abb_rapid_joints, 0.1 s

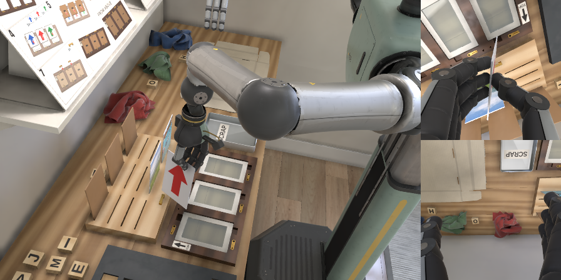R joints 142 36 -134 100 -75 37 52, 530 -279 408, 0 0 -100, 0 100 0, 126, tips 0 -75 145, 23 74 147, 0 74 147, -23 74 147. L joints 104 36 -111 105 -78 3 34, 526 212 209, 5 9 -100, 54 83 10, 0, tips 0 8 144, 23 -7 146, 0 -7 146, -23 -6 146. Torso joints 790. Base. Camera 413 912 963, 6 -73 -68, -99 -15 8
T_ROB_R: MoveAbsJ [141.7,36.3,-133.9,99.8,-75.4,37.3,52.4], vmax, fine, tool0;
T_ROB_R: g_MoveTo 126.1;
T_ROB_R: Set_thumb [0.0,-75.3,145.1];
T_ROB_R: Set_index [23.0,73.6,146.7];
T_ROB_R: Set_middle [0.0,73.6,146.7];
T_ROB_R: Set_ring [-23.0,73.6,146.7];
T_ROB_L: MoveAbsJ [104.5,36.1,-111.4,105.0,-78.2,3.3,34.2], vmax, fine, tool0;
T_ROB_L: g_MoveTo 0.0;
T_ROB_L: Set_thumb [0.0,7.9,144.3];
T_ROB_L: Set_index [23.0,-7.1,146.2];
T_ROB_L: Set_middle [0.0,-6.9,146.0];
T_ROB_L: Set_ring [-23.0,-6.4,146.4];
Set_torso [790.3];
Set_base [0.0,0.0,0.0];

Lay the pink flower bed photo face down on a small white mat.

T_ROB_R: MoveAbsJ [141.9,36.4,-133.9,99.8,-75.6,37.4,52.3], vmax, fine, tool0;
T_ROB_L: MoveAbsJ [107.9,30.6,-115.4,109.0,-76.3,6.7,65.6], vmax, fine, tool0;
T_ROB_L: Set_thumb [0.0,-5.1,137.8];
T_ROB_L: Set_index [23.0,-1.2,144.1];
T_ROB_L: Set_middle [0.0,-1.0,143.2];
T_ROB_L: Set_ring [-23.0,1.2,143.2];
Set_torso [788.8];
Set_base [-0.1,-0.1,0.0];
